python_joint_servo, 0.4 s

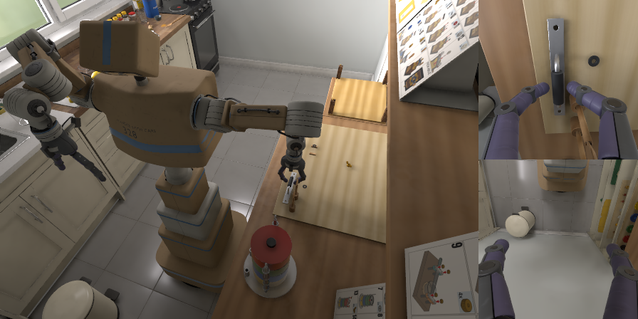R joints 153 -13 -124 72 -64 73 83, 344 -29 393, 0 0 -100, 0 100 0, 126, tips 0 -74 146, 0 74 147. L joints 143 61 81 133 46 -7 -15, -48 520 58, 0 0 -100, 2 100 0, 23, tips 0 20 146, 0 -20 147. Torso joints 575. Base. Camera 646 602 957, -62 -27 -74, -33 94 -7
right.servo_j([2.676, -0.235, -2.162, 1.250, -1.112, 1.273, 1.452])
right.gripper.move(0.126)
right.move_thumb(0.000, -0.074, 0.146)
right.move_index(0.000, 0.074, 0.147)
left.servo_j([2.492, 1.062, 1.405, 2.330, 0.805, -0.122, -0.264])
left.gripper.move(0.023)
left.move_thumb(0.000, 0.020, 0.146)
left.move_index(0.000, -0.020, 0.147)
torso.move(0.575)
base.move(0.000, 0.000, 0.000)

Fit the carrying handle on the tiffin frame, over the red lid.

left.gripper.move(0.000)
left.move_thumb(0.000, 0.004, 0.141)
left.move_index(0.000, 0.002, 0.139)
